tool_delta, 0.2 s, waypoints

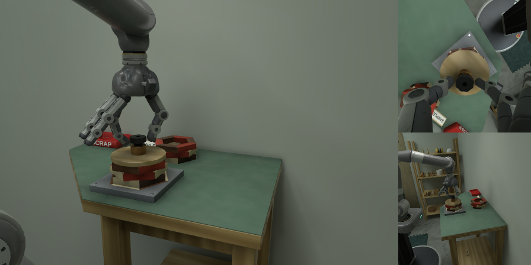R -152 205 750, 1 100 0, -87 1 -50, 47, tips 0 -36 175, 30 124 157, 0 34 178, -30 125 157. Camera 336, 0 25 97, 100 -1 0

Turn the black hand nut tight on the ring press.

R500500500500500513486t500507500i500499501m500492499r500499501
